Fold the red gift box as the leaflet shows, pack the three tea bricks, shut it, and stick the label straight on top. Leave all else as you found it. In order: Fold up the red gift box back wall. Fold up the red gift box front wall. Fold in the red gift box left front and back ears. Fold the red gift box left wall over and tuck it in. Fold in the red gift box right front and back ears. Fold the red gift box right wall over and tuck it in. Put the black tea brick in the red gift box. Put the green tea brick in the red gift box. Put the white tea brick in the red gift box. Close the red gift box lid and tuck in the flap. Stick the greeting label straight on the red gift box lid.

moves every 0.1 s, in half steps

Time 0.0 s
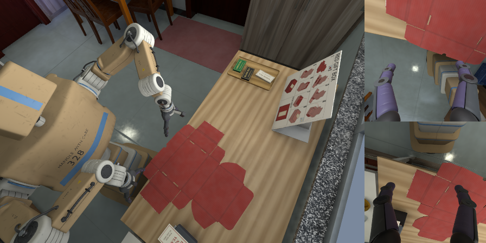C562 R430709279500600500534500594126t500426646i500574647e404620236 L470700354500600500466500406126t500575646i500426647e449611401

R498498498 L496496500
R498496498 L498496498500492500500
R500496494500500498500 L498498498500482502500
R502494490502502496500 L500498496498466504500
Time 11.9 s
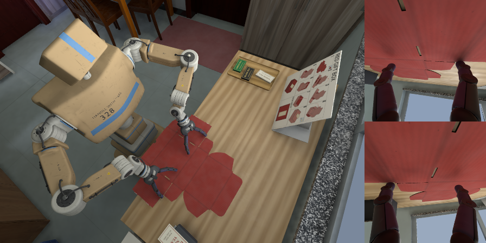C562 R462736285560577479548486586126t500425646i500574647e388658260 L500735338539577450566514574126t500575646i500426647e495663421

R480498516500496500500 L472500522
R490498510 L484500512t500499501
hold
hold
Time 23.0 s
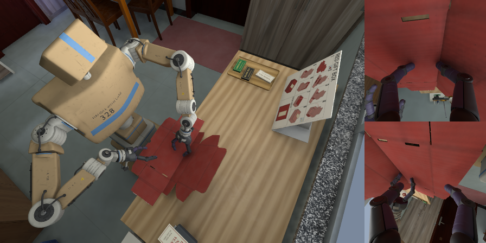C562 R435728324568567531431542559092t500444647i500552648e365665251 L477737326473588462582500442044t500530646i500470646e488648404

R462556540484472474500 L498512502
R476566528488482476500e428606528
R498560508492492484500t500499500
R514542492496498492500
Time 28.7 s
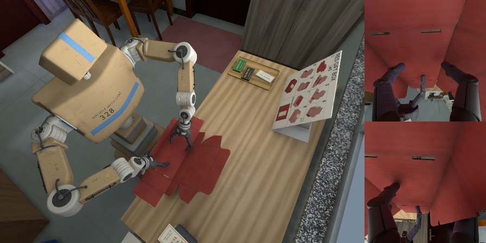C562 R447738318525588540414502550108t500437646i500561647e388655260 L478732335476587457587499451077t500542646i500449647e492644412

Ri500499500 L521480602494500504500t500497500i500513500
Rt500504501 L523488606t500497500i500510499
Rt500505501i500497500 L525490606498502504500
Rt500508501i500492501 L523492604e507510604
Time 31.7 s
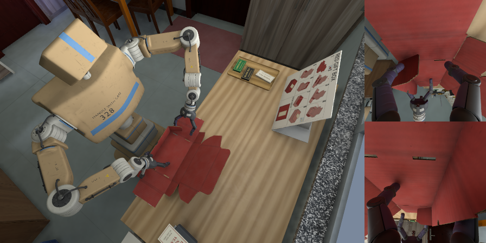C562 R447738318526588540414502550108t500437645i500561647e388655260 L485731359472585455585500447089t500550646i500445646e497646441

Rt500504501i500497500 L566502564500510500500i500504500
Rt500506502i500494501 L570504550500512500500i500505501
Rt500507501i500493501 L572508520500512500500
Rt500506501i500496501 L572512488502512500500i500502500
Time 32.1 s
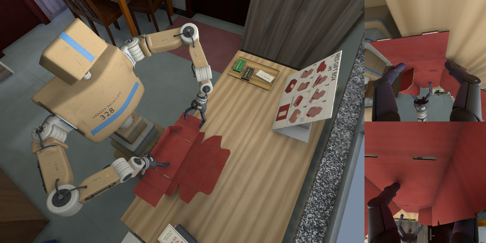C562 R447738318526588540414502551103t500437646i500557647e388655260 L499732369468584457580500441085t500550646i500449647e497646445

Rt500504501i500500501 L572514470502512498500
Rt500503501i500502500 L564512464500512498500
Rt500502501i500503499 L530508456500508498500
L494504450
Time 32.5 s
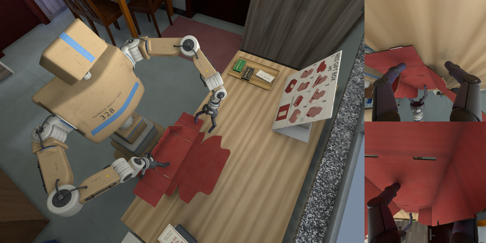C562 R447738318526588540414502550104t500438646i500558648e388655260 L511735362464584460575501434084t500551646i500450646e497650428

Rt500502501i500502500 L468498454
Ri500502500 L458492468
Rt500502501 L450482494498496498500
L444472516500494500500t500506500i500494500
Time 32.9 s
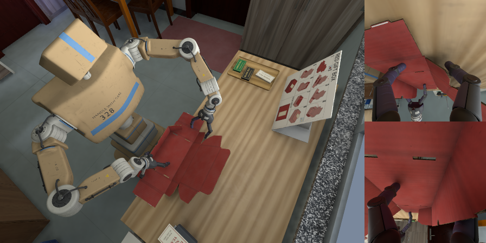C562 R447738318526588540414502550107t500437646i500561647e388655260 L504734356465585460576500435084t500551646i500450646e496649427

L438466522500490500500t500512500i500489500
Rt500504501i500498500 L432468510500486500500t500512499e502478546
Rt500505501i500496501 L428478490496478494500t500510499
L426488471492470488500t500506499
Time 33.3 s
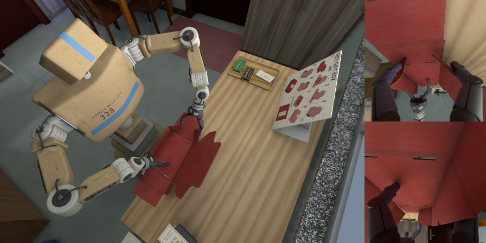C562 R447738318526588540414502551106t500437646i500560647e388655260 L491729357472585456582498443108t500564645i500440647e497645438

Rt500504501 L432498460490468486500t500503500
Ri500500499 L442500454490474488500t500499500
Rt500503501i500501500 L456500452494486492500t500497501
Ri500502500 L462500450t500496501i500499500
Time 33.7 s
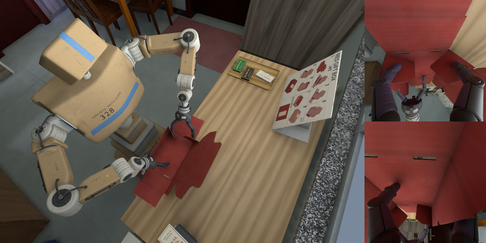C562 R447738318526588540414502551104t500438646i500558647e388655260 L480729349488584447591488460112t500568645i500440646e497647435

Rt500502501i500502500 L468498452t500495501
L476500462t500495501i500498500
L486500478498500500500e496498476
Lt500497501i500498500
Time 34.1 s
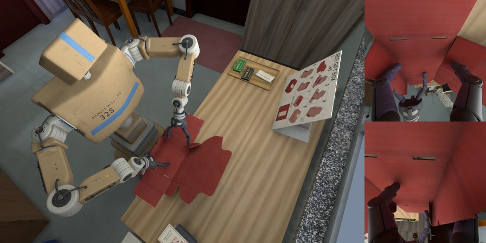C562 R447738318526588540414502550107t500437646i500560647e388655260 L475729341488584447591487460107t500562646i500439647e496647427

Ri500499500
Rt500503501
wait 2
Rt500504501i500499500
Lt500500499
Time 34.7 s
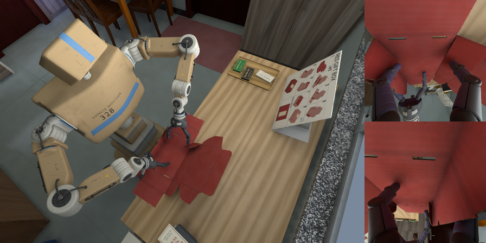C562 R447738318526588540414503550106t500437646i500560647e388655260 L475729341488583446591487460106t500561647i500438647e496647427

L500498502
Lt500501499
Rt500503500i500501500 Lt500501500
Li500499499
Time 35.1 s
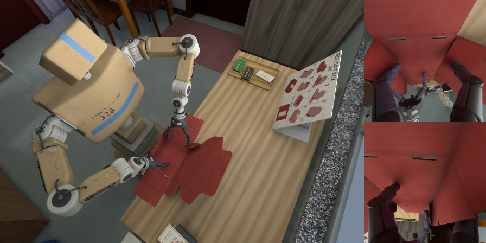C562 R447738318526588540414502550106t500437645i500560647e388655260 L476729341488583446591487460107t500561646i500438647e496647427

Rt500502501 Lt500501500
Rt500502501
Lt500501500
Ri500501500 L502498508t500505500i500494500
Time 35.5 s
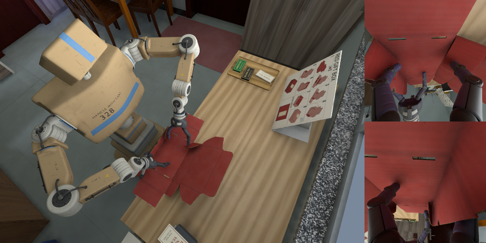C562 R447738318526588540414502550107t500437645i500561647e388655260 L476729341488583446591487460107t500562646i500439646e496647427

Rt500503501i500499500 L510498522t500506500i500493500
L520498538t500506500i500493500
Rt500505501i500496501 L528498554
L530498566500502498500t500485501i500511500
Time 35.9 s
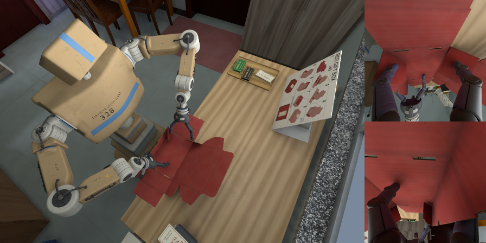C562 R447738318526588540414502550106t500437645i500559647e388655260 L480729349489583446591487460120t500568646i500433647e497647435

Rt500504501i500498501 L522498572496502492500t500484500
Rt500503501i500501500 L511498582490504484500t500488500i500511500
L499496594482508474500t500496500i500511500
L489496602478510468500t500498500i500512500
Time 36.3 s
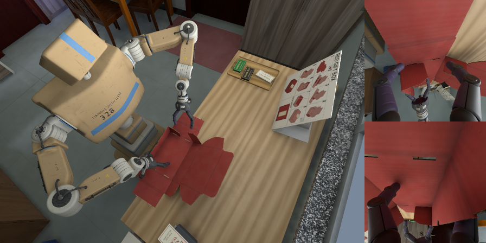C562 R447738318526588540414502550106t500437646i500559647e388655260 L482729367498579439586471458089t500553647i500448647e496649456

L485496606476510464500t500497500i500511500e445538652
Rt500502501 L483502602476510466500t500495500i500509500e421548653
Ri500501500 L485514596476510468500t500492500i500505500e401552641
L491534574482508474500t500491500i500504500e417542599
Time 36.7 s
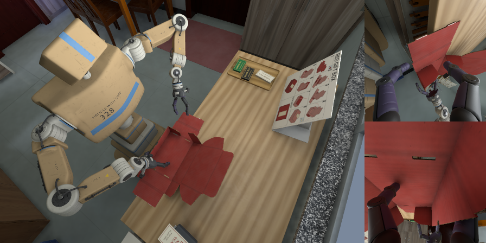C562 R447738318526588540414502551107t500437646i500560647e388655260 L480730387510567427573445460072t500546646i500458647e481658486

L498560540t500498500i500509499e466534536
Rt500506501i500496500 L512562506498500494500t500487499i500527495
Rt500508501i500493501 L528540486t500500499i500501500
Ri500493501 L536514480t500499500i500492501
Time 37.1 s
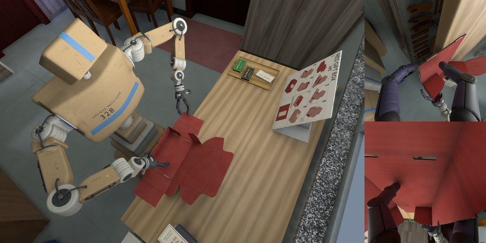C562 R448738318526588540414503551102t500438646i500557648e388655260 L484740388513565425571441461052t500539646i500471646e478664488

L534500480500500500500
Rt500505501i500499500 L524496484
Rt500504501i500502499
Ri500503499 Li500499500
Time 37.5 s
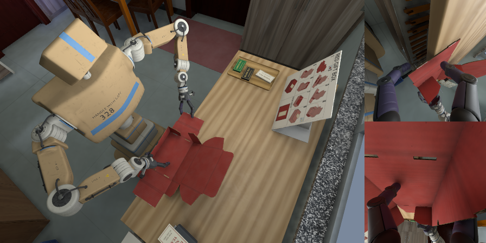C562 R448738318526588540414502551101t500438646i500556647e388655260 L488740385513565425571441461065t500541646i500460647e481664486

Rt500503501
Ri500502500
Ri500502500
Rt500503501 L498498498
Ri500501500
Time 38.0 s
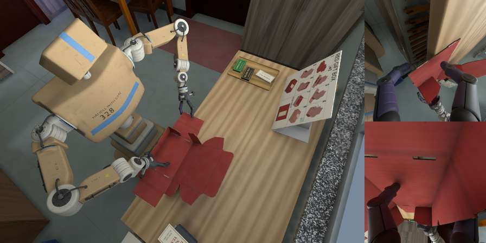C562 R447738318526588540414502550105t500437646i500559647e388655260 L488740385513565425571441461065t500541646i500460647e481664485

hold
hold
L500478496498502500500t500506500i500493500
L502454492496502502500
Ri500501500 L508434488494504504500
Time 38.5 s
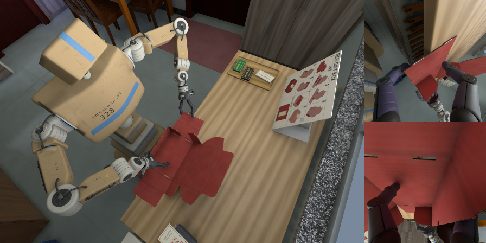C562 R447738318526588540414502550105t500437645i500559647e388655260 L488736384512564424571441461074t500545646i500455647e480662486

L512426486492506506500t500505500i500495500
L518424478486506512500t500508500i500491500
L524428470482504518500i500491500
L530436464476502522500
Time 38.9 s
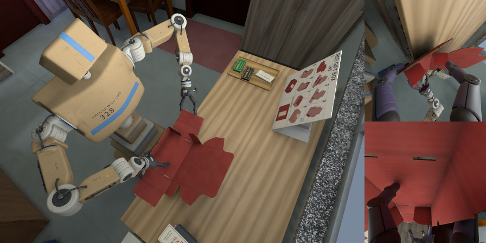C562 R448738318526588540414502550107t500437645i500560647e388655260 L492722380504558419574443464093t500553646i500444647e479659488

L532444462474502528500t500505499i500494499
L532466466482500540500t500509499i500491499
L532488470494498552500t500508500
L532504474500498558500e536502448
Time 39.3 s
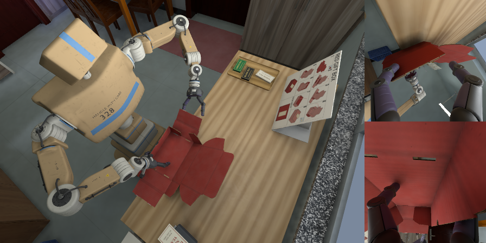C562 R448738318526588540414502551107t500437645i500560647e388655260 L499715373490547412587462470112t500562646i500433645e484659483

L530512474502498560500t500501500i500500501
L524514476504502558500i500503501
L518516476504504558500i500504502
L510518476504508558500i500505501
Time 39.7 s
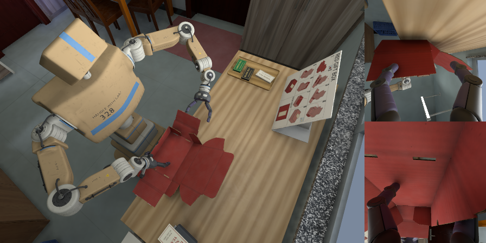C562 R448738318526588540414502551107t500437645i500560647e388655260 L504718369470540414595502468113t500562646i500433646e491662471

L504518476504510558500i500505501
L498518476504510558500i500505501
L496516472506506556500
L500508460510498550500i500503500
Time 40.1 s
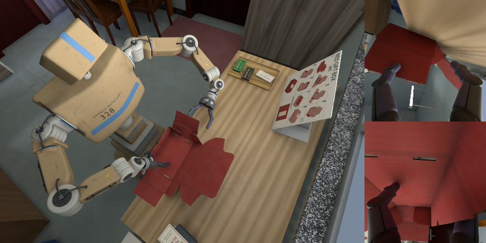C562 R448738318526588540414502551107t500437645i500560647e388655260 L504722364450526417583541463109t500562646i500438647e494671456

L506498448514492544500
L502494440516488538500i500502500
L492496436516488534500
L480498436516488532500
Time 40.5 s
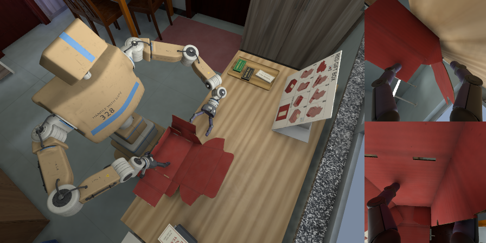C562 R448738318526588540414502550107t500437645i500560647e388655260 L505722352449520417570566473107t500562646i500439647e494677445

L472498436512490530500
L464498438496500522500i500500501
L460496448482512512500i500499500
L456486470488520488500
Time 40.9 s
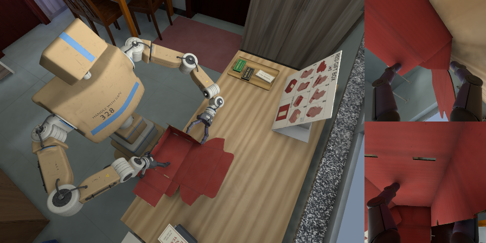C562 R448738318526588540414502550107t500437645i500560647e388655260 L499721340445510417558577472108t500563646i500439647e492683434

L452474496502524464500
L450472514508516456500
L444478520508504460500t500498501
L450492516502486462500t500497501
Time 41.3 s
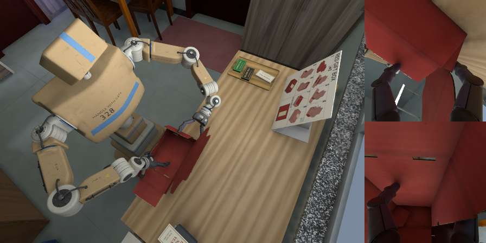C562 R447738318526588540414502550107t500437645i500560647e388655260 L489718341442527423572562467111t500565645i500438646e495673441

L458502510498472458500e497482582
L474508506500462460500t500496501e494488570
L488506504506456462500
L500506508512452466500i500502501
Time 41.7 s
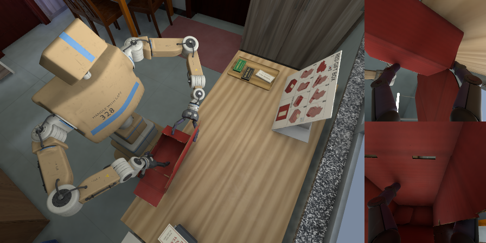C562 R447738318526588540413503550106t500438646i500560647e388655260 L485719342471540413591539487110t500562646i500436646e495669455

L504504514518450468500
L500502520520450468500i500504501
L494498520518452468500t500501500
L490498518516462472500i500505501
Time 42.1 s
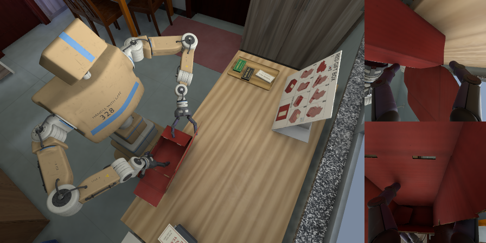C562 R447738318526588540413502550106t500438646i500560647e388655260 L486720346510553416596518523108t500561647i500436646e494668458

L490498514512470478500
L496500506508484488500i500505501
hold
hold
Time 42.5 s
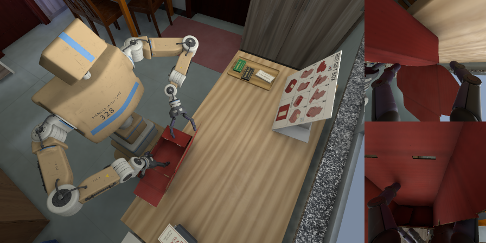C562 R447738318526588540413503550106t500438646i500560647e388655260 L485719348526556421593508536108t500562647i500437647e495668453

L500502500
L500502500502498498500t500495499i500508500
L496502504508490500500t500489499i500513500
L490504508512482504500e512458436
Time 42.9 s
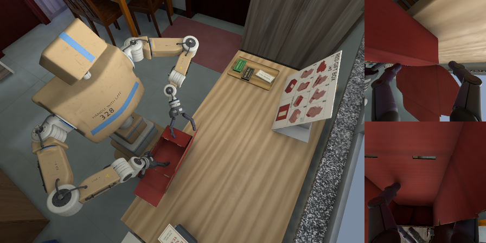C562 R447738318526588540413503550106t500438646i500560647e388655260 L484720348528557423592507539099t500557646i500441646e496668452

L486504510518476506500t500493500i500513500e515436394
L486504512520472506500t500496500i500513500e507416356
L490502512522470504500t500496500i500513500e485400328
L492502512526464506500t500495500i500513500e451380312
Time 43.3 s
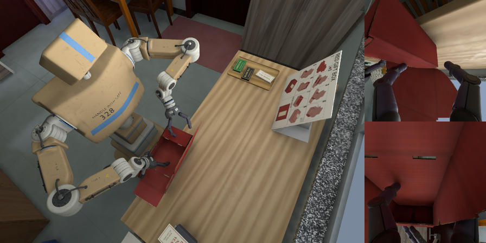C562 R447738318526588540413503550106t500438646i500560647e388655260 L481720351537566435584507554080t500549646i500453646e497652427

L492502514530458508500t500493500i500513500e425382331
L492504514532454514500t500492500i500513500e421396375
L488506512532456522500t500493500i500512500e436422430
L484508508530460528500t500489500i500512500e456444464
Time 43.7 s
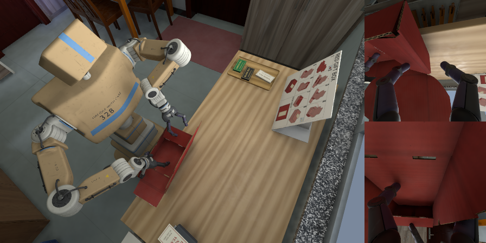C562 R447738318526588541413503549106t500438646i500560647e388655260 L479721353544580460564503576064t500540646i500459646e484632403

L482510506528464532500t500489500i500512500e480476484
L488520504522476540500t500498500i500505500e518508520
L496530504514490548500t500497499i500510498e544534550
L504536506508500542500e546540554
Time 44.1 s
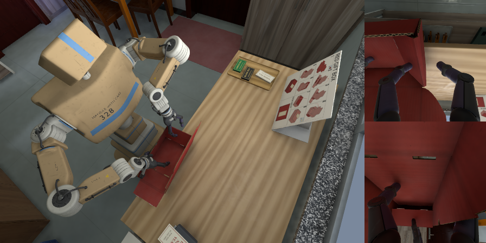C562 R447738318526588541413503549106t500438646i500560647e388655260 L477725354526594479549506587053t500533646i500464646e485631406

L504538508506502528500
L500540506510500512500t500499500i500508500
L498540504516498500500
L498530504514498494500
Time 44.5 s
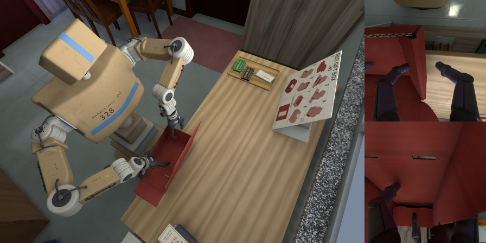C562 R447738318526588541413503549106t500438646i500560647e388655260 L477730354515597483548508587056t500530645i500458645e487636407

L500520508
hold
hold
hold
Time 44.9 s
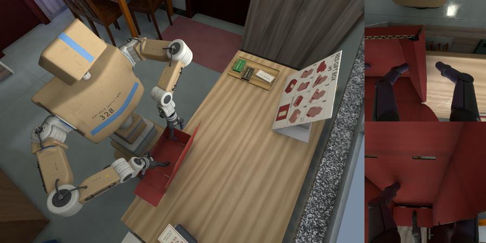C562 R447738318526588541413503549106t500438646i500560647e388655260 L476731353516597484547507588056t500530645i500458645e487636406

hold
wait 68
L502514510502502502500
L500514508496504504500
L500512506492504506500
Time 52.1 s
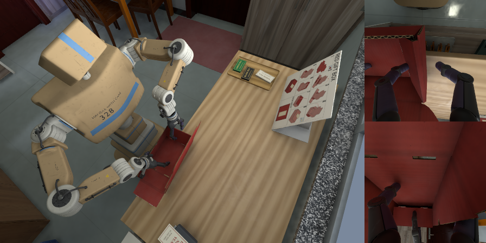C562 R447738318526588541413503549106t500438646i500560647e388655260 L476731353514597481548510587056t500530645i500458645e488637408

L498510504490504508500
L498510504488506508500
L496508504488506508500
L496506502488504508500
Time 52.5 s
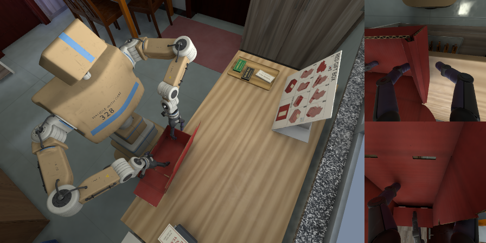C562 R447738318526588540413503549106t500438646i500560647e388655260 L476732353508595471549521584053t500530645i500461646e492640416

L496504502490504506500
L496504504494504504500
hold
Lt500499500i500511499
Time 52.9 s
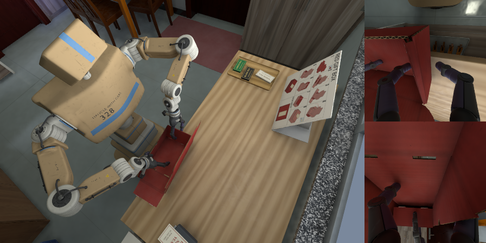C562 R447738318526588540413503549106t500438646i500560647e388655260 L476732352505594466550528582051t500530645i500463646e494642420

L498502504t500498500i500512499
Li500514498
Lt500497499i500515498
Lt500497499i500516498
Lt500497499i500517497
Lt500497500i500518497
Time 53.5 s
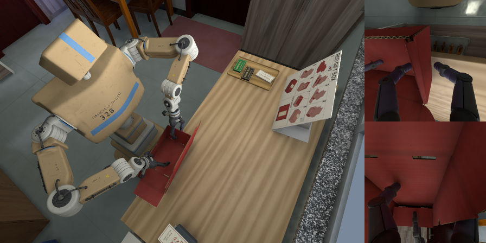C562 R447738318526588541413503549106t500438646i500560647e388655260 L476732352505594466550528582045t500526644i500465646e494642420

Lt500497499i500518496
Lt500497499i500519496
Lt500492498i500525494
Lt500492498i500526493
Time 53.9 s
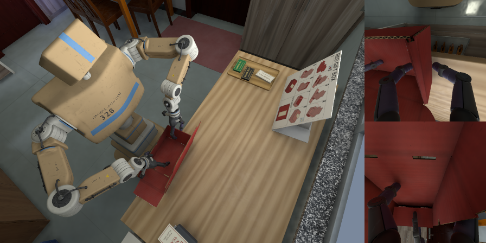C562 R447738318526588541413503549106t500438646i500560647e388655260 L475732352505594466550528582038t500522643i500467646e494642420

Lt500492498i500528493
Lt500493499i500528492
L500498502500500500500t500493498i500529491
Lt500493498i500530491
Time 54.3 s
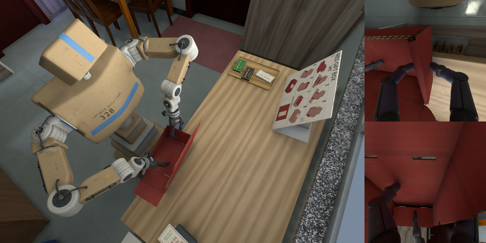C562 R447738318526588541413503549106t500438646i500560647e388655260 L475732352505594466550528582031t500517643i500470646e494642419

Lt500492497i500530490
Lt500490496i500530489
L500498502500500500500t500489495i500531488
Lt500488495i500532488
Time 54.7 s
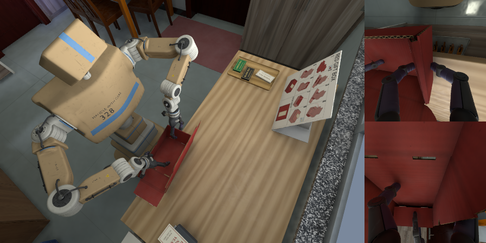C562 R448738318526588540413503549106t500438646i500560647e388655260 L475732351505594466549528582030t500518643i500472646e494641419

Lt500485494i500535486
Lt500484493i500536485
Lt500483493i500537484
Lt500484493
Lt500487495i500531488
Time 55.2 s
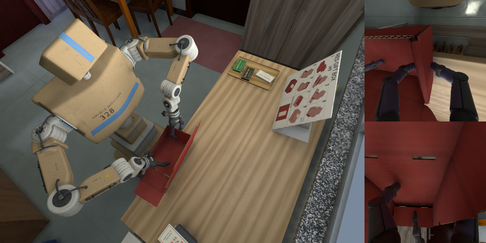C562 R448738318526588540413503549106t500438646i500560647e388655260 L475732351505594466549528582028t500518643i500473646e493641419

L500502504506500496500t500490497i500527491
L500506506516498492500t500492497i500524492
L500508504526496486500t500494498i500522493
L500510504532494484500t500495498i500520494
